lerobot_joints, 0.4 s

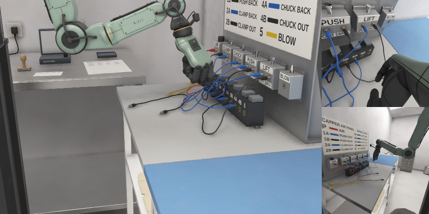R joints 9 7 105 -9 -95 51, 564 -76 135, -3 35 -93, 50 -80 -32, 10, tips 22 35 129, 24 77 131, 8 52 89, -13 48 80. Torso joints 833. Base. Camera 219 -1326 477, 17 93 -32, 98 -18 -1
{"j1.pos": 9.3, "j2.pos": 7.2, "j3.pos": 105.5, "j4.pos": -8.9, "j5.pos": -94.5, "j6.pos": 51.1, "grip.pos": 9, "thumb_x.pos": 21.8, "thumb_y.pos": 35.5, "thumb_z.pos": 128.8, "index_x.pos": 23.5, "index_y.pos": 77.1, "index_z.pos": 131.0, "middle_x.pos": 8.0, "middle_y.pos": 52.2, "middle_z.pos": 89.0, "ring_x.pos": -13.0, "ring_y.pos": 48.1, "ring_z.pos": 79.8, "t1.pos": 833.1, "forward.pos": 0.0, "left.pos": 0.0, "turn_left.pos": 0.0}

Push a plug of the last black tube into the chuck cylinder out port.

{"j1.pos": 12.7, "j2.pos": 3.5, "j3.pos": 109.7, "j4.pos": 3.1, "j5.pos": -91.0, "j6.pos": 14.3, "grip.pos": 9, "thumb_x.pos": 21.9, "thumb_y.pos": 35.2, "thumb_z.pos": 128.8, "index_x.pos": 23.7, "index_y.pos": 76.5, "index_z.pos": 130.3, "middle_x.pos": 8.0, "middle_y.pos": 52.4, "middle_z.pos": 88.3, "ring_x.pos": -13.0, "ring_y.pos": 48.1, "ring_z.pos": 79.9, "t1.pos": 833.2, "forward.pos": 0.0, "left.pos": 0.0, "turn_left.pos": 0.0}
